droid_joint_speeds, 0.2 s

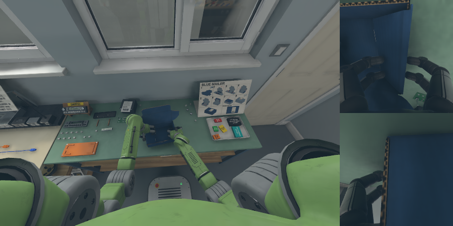R joints -24 -26 31 74 -5 -44 -54, 499 -61 20, 68 11 -72, -15 99 1, 5, tips 18 -12 129, 18 9 126, -18 10 127, -18 -12 129. L joints -3 -14 37 71 42 -104 -46, 471 139 40, 12 -17 -98, -15 97 -19, 43, tips 18 27 131, 18 -32 131, -18 -32 131, -18 27 131. Torso joints 824. Base. Camera 100 -4 859, 56 -4 -83, -6 -100 0

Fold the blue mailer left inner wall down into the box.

[0.00, 0.00, 0.00, 0.00, 0.00, 0.00, 0.00, 1.00, 0.000, 0.000, 0.000, 0.000, 0.000, 0.000, 0.000, 0.000, 0.000, 0.000, 0.000, 0.000, -0.31, -0.34, -0.16, 0.44, -0.90, 0.78, -0.02, 0.69, 0.000, -0.005, -0.007, 0.000, 0.020, -0.009, 0.000, 0.016, -0.006, 0.000, -0.016, -0.010, 0.000, 0.000, 0.000, 0.00]
